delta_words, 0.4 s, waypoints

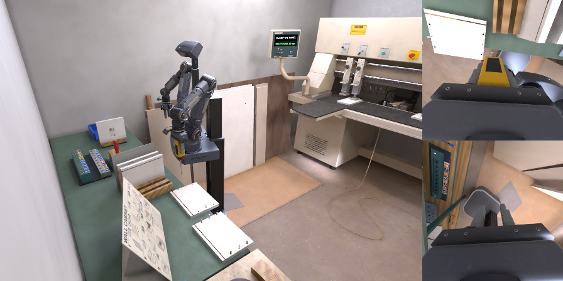R -398 789 2162, 0 100 0, 47 0 88, 34. L -189 697 1328, -1 100 0, -62 -1 79, 42. Base. Camera 946, 0 43 90, 100 1 0

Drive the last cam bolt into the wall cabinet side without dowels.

R right 0 tipaway 0 L right 23 down 21 near 46 cw 4 tipright 1 close 10 B500499500
